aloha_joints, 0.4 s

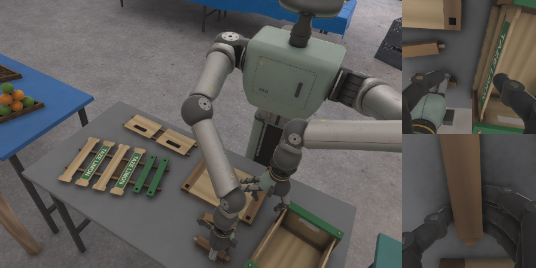R joints 86 -5 -122 59 -61 12 -18, 575 23 827, 0 0 -100, -100 5 0, 27, tips 0 -24 145, 23 21 147, 0 21 147, -23 21 147. L joints 113 30 -113 123 -69 10 89, 431 112 1015, 1 -3 -100, 4 100 -3, 53, tips 0 37 145, 23 -103 129, 0 -35 147, -23 -102 129. Torso joints 788. Base. Camera 1027 141 1827, -65 -32 -69, -49 87 6
[1.969, 0.523, -1.970, 2.143, -1.198, 0.177, 1.547, 0.42, 0.000, 0.037, 0.145, 0.023, -0.103, 0.129, 0.000, -0.035, 0.147, -0.023, -0.102, 0.129, 1.508, -0.093, -2.121, 1.032, -1.066, 0.211, -0.319, 0.22, 0.000, -0.024, 0.145, 0.023, 0.021, 0.147, 0.000, 0.021, 0.147, -0.023, 0.021, 0.147, 0.788, 0.000, 0.000, 0.000]

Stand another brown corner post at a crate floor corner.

[1.969, 0.523, -1.970, 2.142, -1.198, 0.177, 1.546, 0.43, 0.000, 0.037, 0.145, 0.023, -0.103, 0.129, 0.000, -0.035, 0.147, -0.023, -0.102, 0.129, 1.501, -0.093, -2.123, 1.029, -1.059, 0.206, -0.320, 0.07, 0.000, 0.004, 0.132, 0.023, 0.006, 0.142, 0.000, 0.006, 0.142, -0.023, 0.007, 0.142, 0.788, 0.000, 0.000, 0.000]
